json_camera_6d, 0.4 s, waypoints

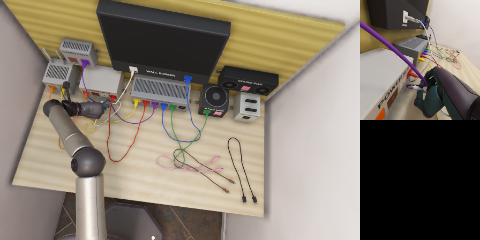R -377 -71 1152, 11 -11 99, 99 10 -10, 0, tips 18 36 106, 19 56 108, 6 45 62, -11 43 56, -22 42 50. Base. Camera 1158, 11 -31 -94
{"arm": {"position": [-0.377, -0.071, 1.152], "rotation": [0.085, -0.989, -0.119, 0.990, 0.097, -0.103], "gripper": 0.000, "thumb": [0.018, 0.036, 0.106], "index": [0.019, 0.056, 0.108], "middle": [0.006, 0.045, 0.062], "ring": [-0.011, 0.043, 0.056], "little": [-0.022, 0.042, 0.050]}, "base": [0.000, 0.000, 0.000]}

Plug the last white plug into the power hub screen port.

{"arm": {"position": [-0.375, -0.078, 1.157], "rotation": [0.085, -0.991, -0.106, 0.990, 0.095, -0.102], "gripper": 0.000, "thumb": [0.018, 0.043, 0.102], "index": [0.020, 0.049, 0.104], "middle": [0.006, 0.046, 0.062], "ring": [-0.011, 0.043, 0.055], "little": [-0.022, 0.042, 0.050]}, "base": [0.000, 0.000, 0.000]}
